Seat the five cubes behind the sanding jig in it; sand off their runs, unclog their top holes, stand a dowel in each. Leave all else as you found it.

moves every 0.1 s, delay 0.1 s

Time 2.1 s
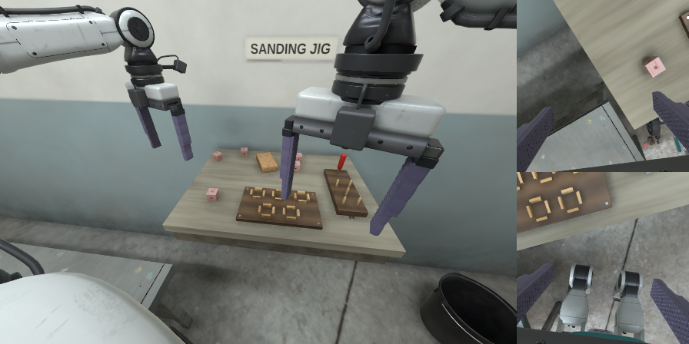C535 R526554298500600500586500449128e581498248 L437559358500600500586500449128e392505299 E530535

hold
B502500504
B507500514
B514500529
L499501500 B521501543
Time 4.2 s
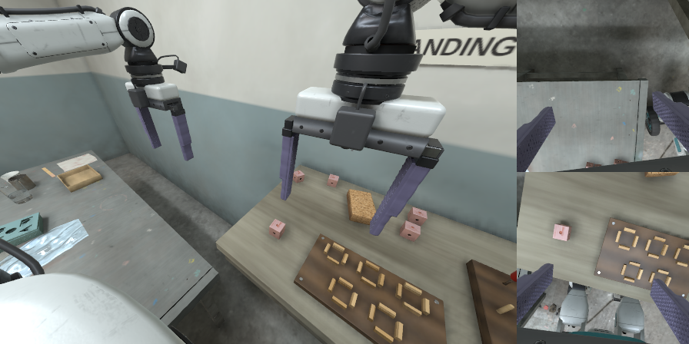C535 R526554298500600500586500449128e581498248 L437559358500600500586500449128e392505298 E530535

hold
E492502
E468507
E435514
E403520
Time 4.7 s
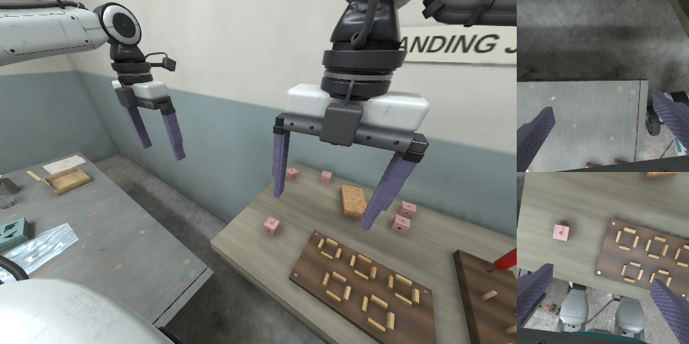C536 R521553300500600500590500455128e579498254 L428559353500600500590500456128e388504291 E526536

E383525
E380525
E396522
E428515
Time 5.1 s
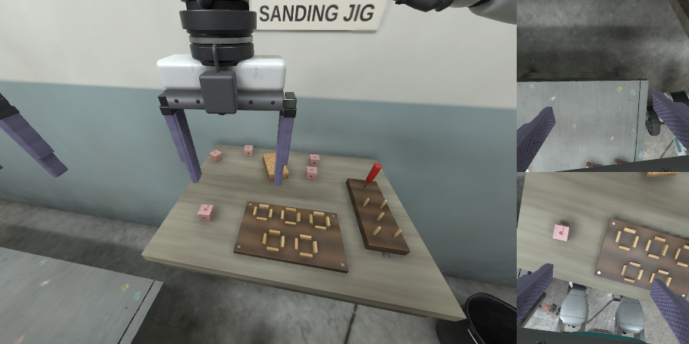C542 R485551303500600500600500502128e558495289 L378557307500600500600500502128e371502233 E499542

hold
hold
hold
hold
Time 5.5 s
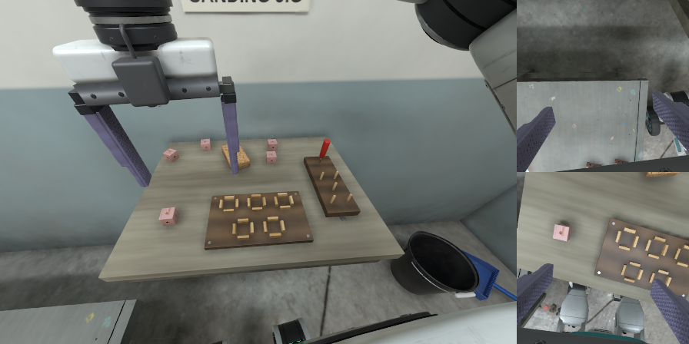C544 R471550299500600500598500521128e546494300 L365556284500600500598500521128e372501210 E488544

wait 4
L499500501501500499500
L498500502503500499500
L497501503506500498500
L496501505508501497500e495511489
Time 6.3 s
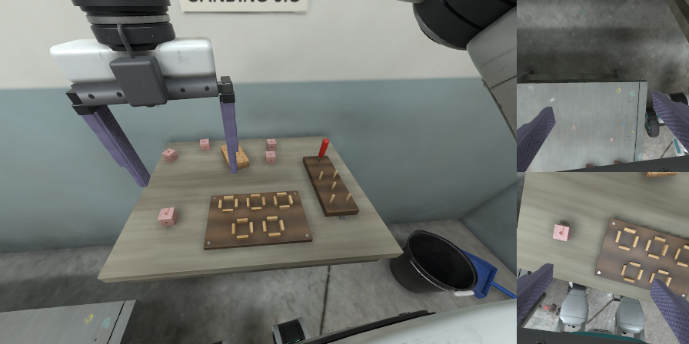C544 R471550299500600500598500521128e545494300 L365556283501600501598499521128e372502209 E488544

L494501507510501497500e495512488
L494501509511501497500e494516487
L495501512513502496500e493522487
L496500516516503495500e493525487
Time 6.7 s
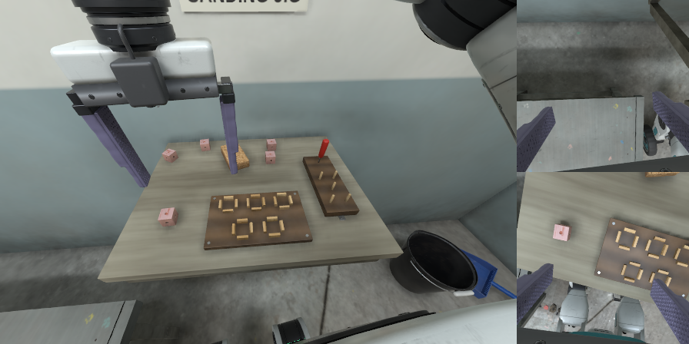C544 R471550299500600500598500521128e545495300 L362556286506599516598491519128e369508203 E488544

L497500519517503494500e493530487
L498500520518503494500e492534491
L499501521517502494500e493536494
L500505519514502494500e494535500
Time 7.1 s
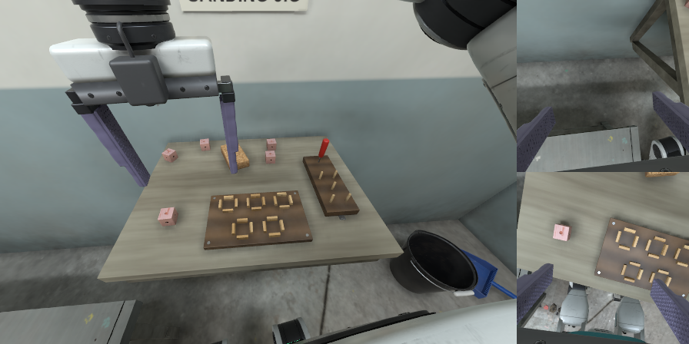C544 R471550299500600500598500521128e545494300 L361556294515590540597479511128e366521198 E488544

L500512516509501494500e496533503
L501518514506501493500e497531507
Re500501500 L505523513502502492500e498530511
L510524515501503493500e498528518
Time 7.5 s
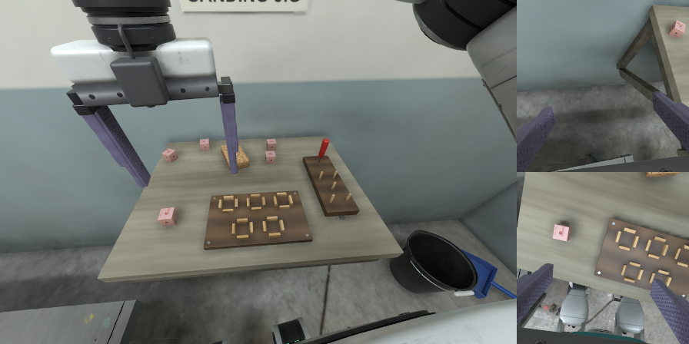C544 R471550299500600500598500521128e545494300 L361561302525581553595468505128e364535199 E488544

L517524522500505493500e499526523
L522523525500506494500e500522527
L526516527500507496500e502519528
L531513529500508498500e503515532
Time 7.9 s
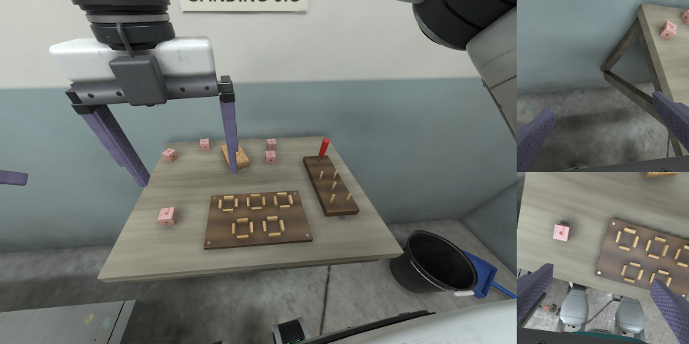C544 R471550299500600500598500521128e545495300 L368571310537578551591458498128e364546209 E488544

L534510530500510500500e504509535
L535506530499511501500e505502537
L536501530499511503500e507498538
L536497529500510505500e508494538
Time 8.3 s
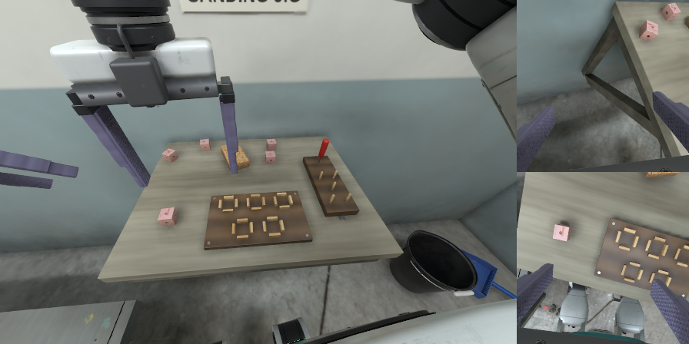C544 R471550299500600500598500521128e545495300 L382576323545578544589457485128e365551224 E488544

L535495526500510507500e508487534
L531494523499510508500e509483531
L526493519499509509500e510482530
L521494515498508511500e511480528
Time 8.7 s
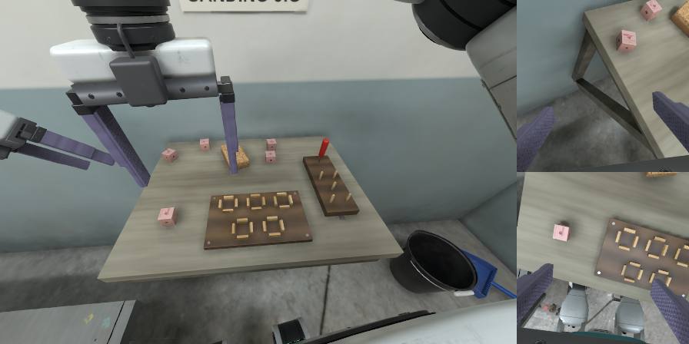C544 R471550299500600500598500521128e545495300 L397574335543582536589466471128e369546240 E488544

L515494511497506512500e510477523
L509493509497505512500e511478519
L505492507497504511500e510477515
L503492506498503511500e509478512
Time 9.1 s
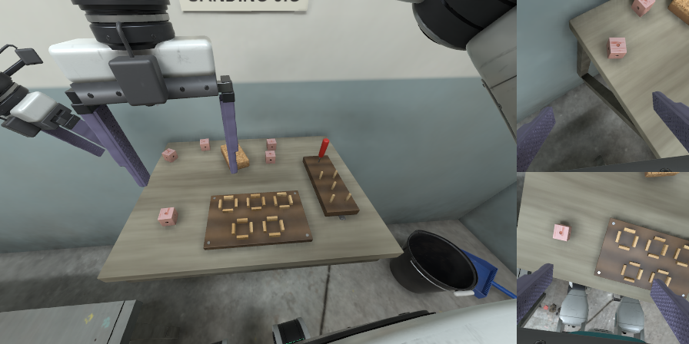C544 R471550299500600500598500521128e545495300 L404571340532590529591480463128e374537251 E488544

L500492505498502510500e509481510
L499491504498501509500e509483509
L498491503499500508500e507485507
L498493502499500507500e506488505
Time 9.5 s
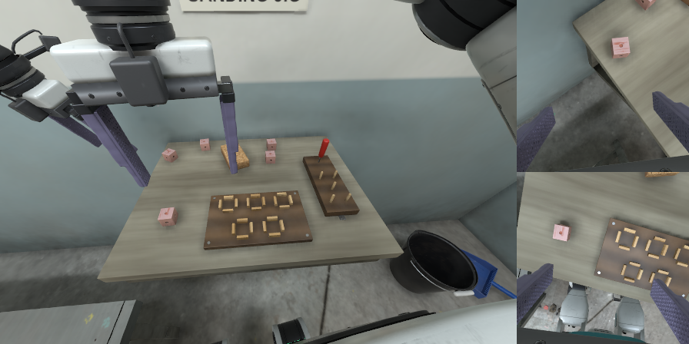C544 R471550299500600500598500521128e545495300 L405567342518595525592492460128e378527256 E488544

L497495502499500505500e505491504
L498496501500500503500e503493503
hold
L500500500
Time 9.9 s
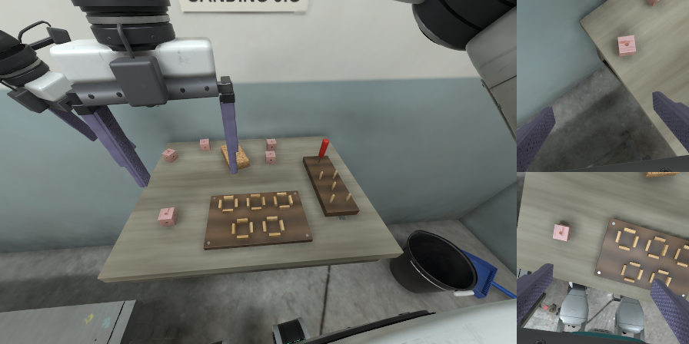C544 R471550299500600500598500521128e545495300 L404565343511597524592499461128e380523258 E488544

hold
hold
hold
R512500505500502500500 L509505507500500500486
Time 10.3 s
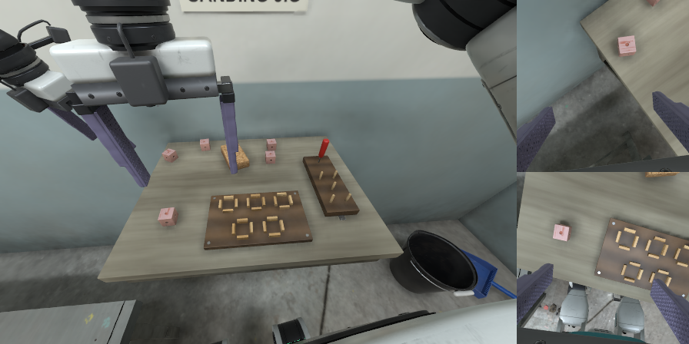C544 R471550299500600500598500521128e545495300 L404565343511597524592500460128e380523258 E488544

R525500510500504500500 L519511514500500501463
R537500515500507500500 L528517521
R543500517500508500500 L531519524500501500460
R545500518500508500500e543503501 L533521525500500500477
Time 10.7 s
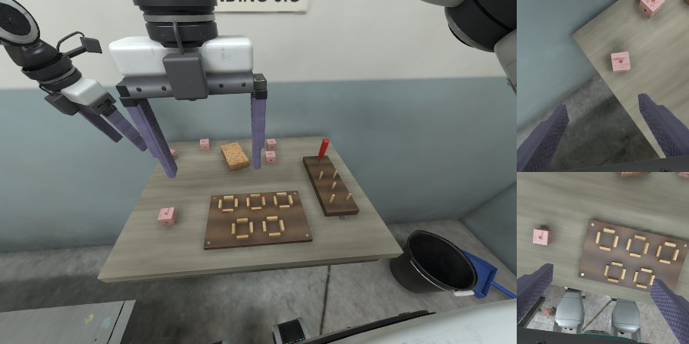C544 R483550304500600500599500513128e555495301 L413570350510597524592500460082e384524263 E488544

R546500518500508500500e542503498 L533519525500500500485
R546500517500508499500e541505496 L526516520
R546500518499508499500e539507495 L517511514
R545499518500508499500e537508493 L508506507
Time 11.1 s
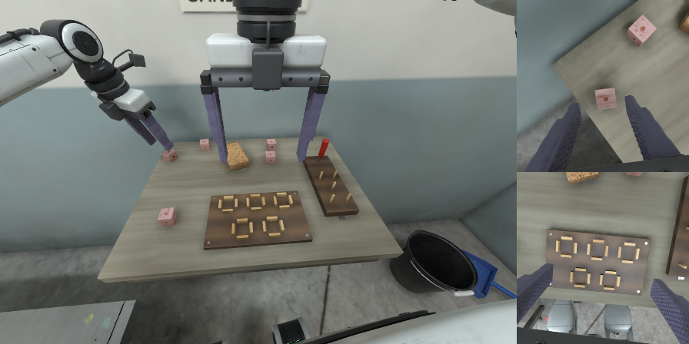C544 R503550312500600500600500501128e574497301 L425578359510597523592500460058e395527273 E488544

R545500518500508499500e536509491 L503501503
R545500518500508499500e534510490
R545500518500508500500e533510489
R546500518500508500500
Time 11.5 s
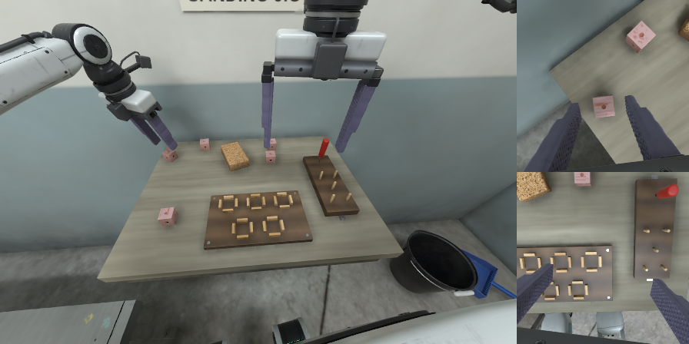C544 R523550320499600500599501489128e590501297 L426578361510597523592500460058e397527275 E488544

R544500517500508499500
R535500513500506499500
R524500510500504499500
R512500505
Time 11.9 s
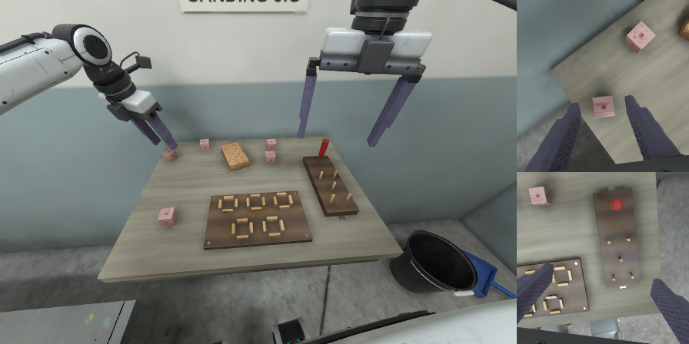C544 R540550326499600500598501479128e602506293 L426578361510597523592500460058e397527275 E488544

hold
R500500500
hold
L500502500500500500492
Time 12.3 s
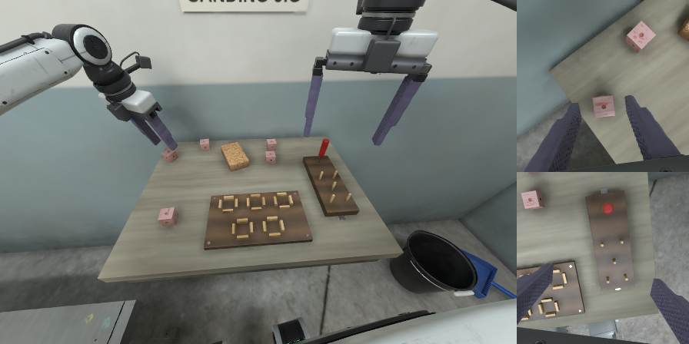C544 R542550327500600500598500478128e604507292 L426578361510597523592500460058e397527275 E488544

L500511500500501500500
L500519499501501500488
L500521499501501500500
L500518500
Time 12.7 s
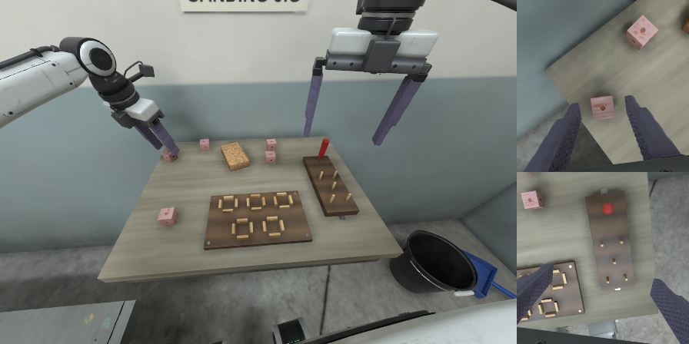C544 R542550327500600500598500478128e604507292 L426584360510597524591500459053e396530274 E488544

L500512500
L500506500500500500471
L500502500
L500501500
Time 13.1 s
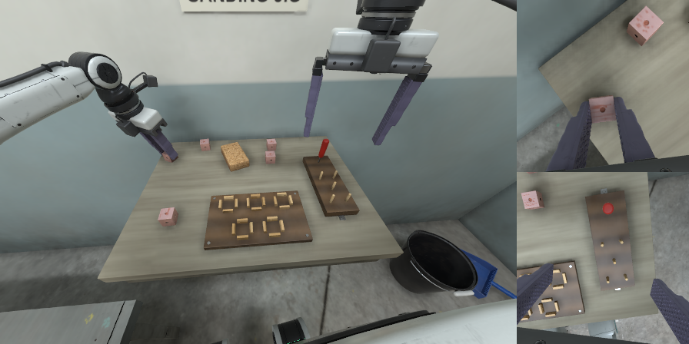C544 R542550327500600500598500478128e604507292 L426588360511596524591500459029e395533274 E488544

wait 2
L504490497500499500500e500493500
L509480492500498500500e497487496
L520481482500495500500e494488494
L531490472500491500500e492492493
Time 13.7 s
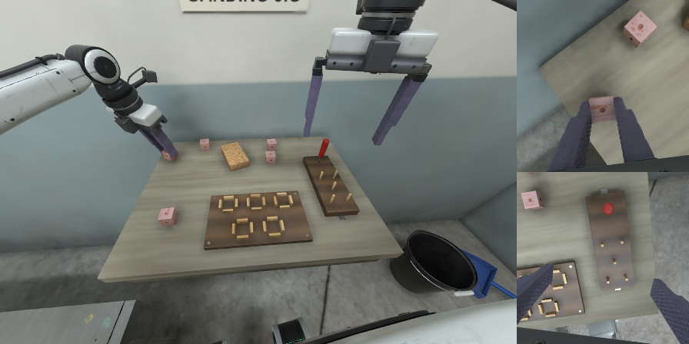C544 R542550327500600500598500478128e603507292 L428584359510596524592501460029e394530273 E488544

L536495467499490500500
L537495466499490499500
L537496467499491499500
L537496467499491500500
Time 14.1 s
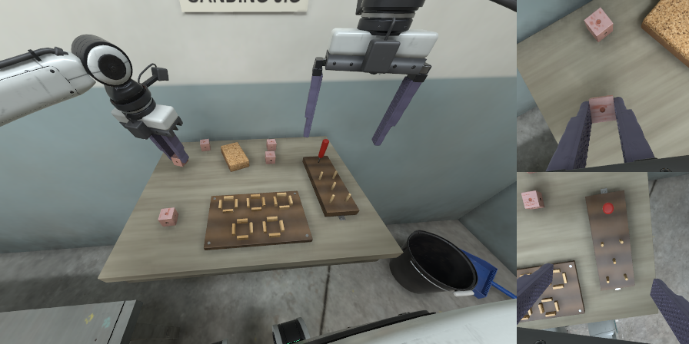C544 R542551327500600500598500478128e603507292 L443581346506596526596501473029e392527270 E488544

L537496467499490500500e509490505
L537496467499490499500e511489506
L537496466499490499500
L537496466500490500500
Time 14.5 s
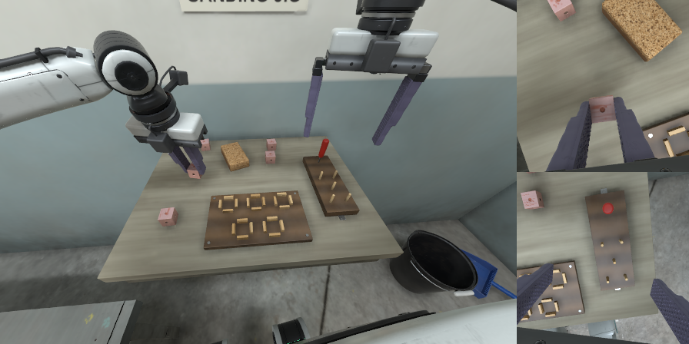C544 R542550327500600500598500478128e603507292 L459579331503596526599501488029e395523272 E488544

L537496467500490500500
L535496469499491499500
L528497474499493499500
L520498482500494500500
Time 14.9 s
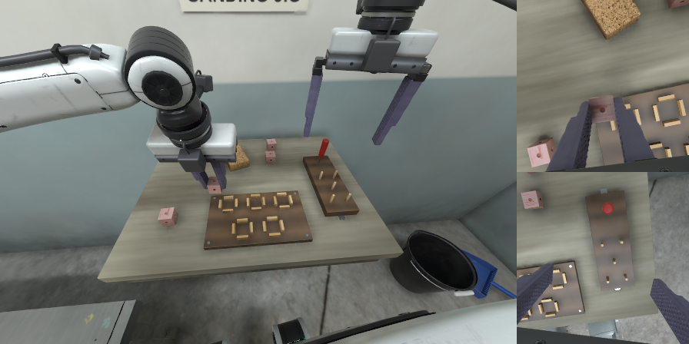C544 R542550327500600500598500478128e603507292 L475577317499596526600501502029e404519277 E488544

L511499491
hold
L500500500499500499500
hold
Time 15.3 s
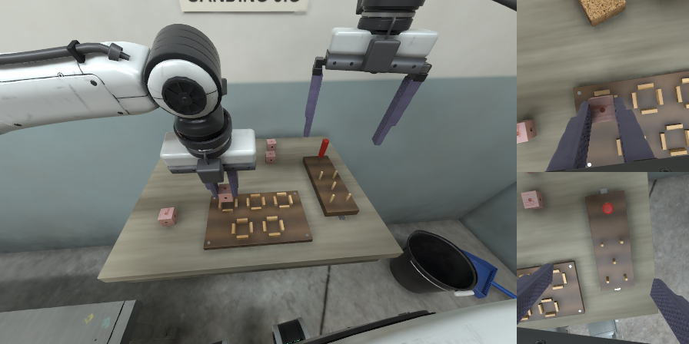C544 R542550327500600500598500478128e603507292 L480577312497596526600501508029e409518279 E488544

L500502500
L500509500e500500500
L500516500
L500515501501500500500
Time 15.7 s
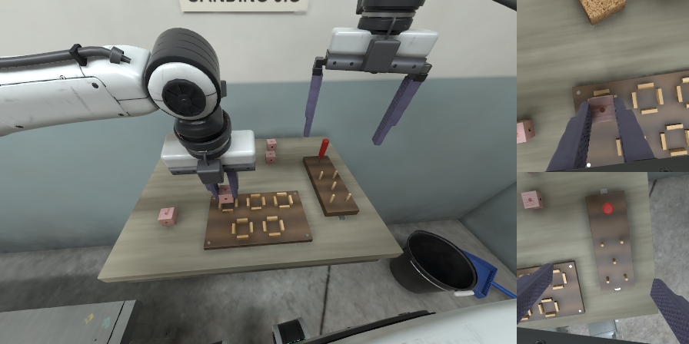C544 R542550327500600500598500478128e603507292 L480579312498597526600500508029e408518279 E488544

L500512500
L500509500
L500508500500500500517
L500506500
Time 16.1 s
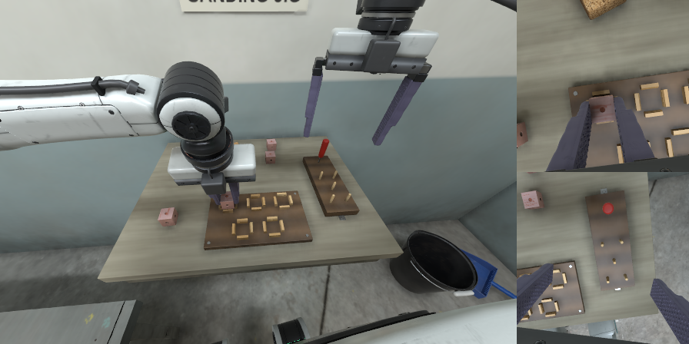C544 R542550327500600500598500478128e603507292 L480584312498596526600500508029e408521279 E488544

hold
hold
hold
hold
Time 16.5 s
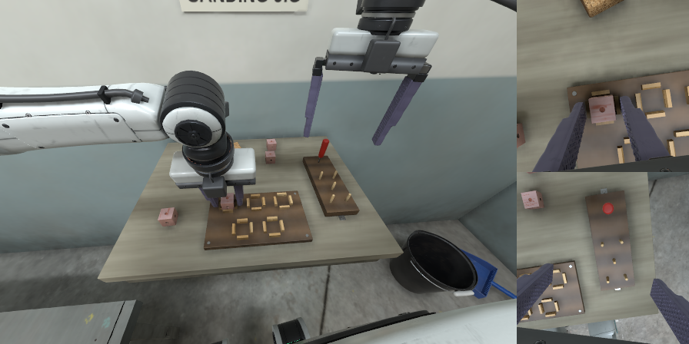C544 R542550327500600500598500478128e603507292 L480586312498596527600500508046e408521280 E488544

L497486505
L494475513501499501500
L487480530502498501503
L481491544503497500505
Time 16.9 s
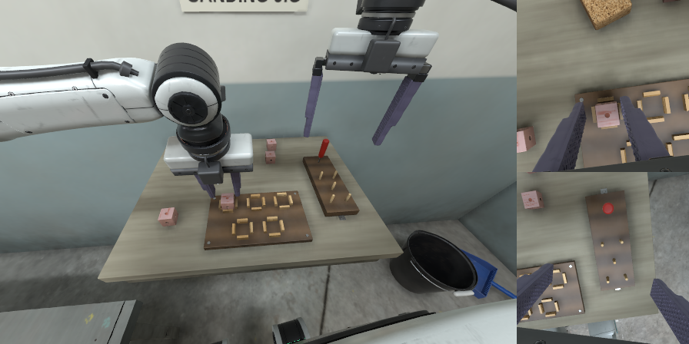C544 R542550327500600500598500478128e603507292 L478579316497596527600501509046e408519279 E488544

L476497551504496500500
L476498552505497501507e500501500
L477498552505497501500e503502502
L477497553505497501500e506503504
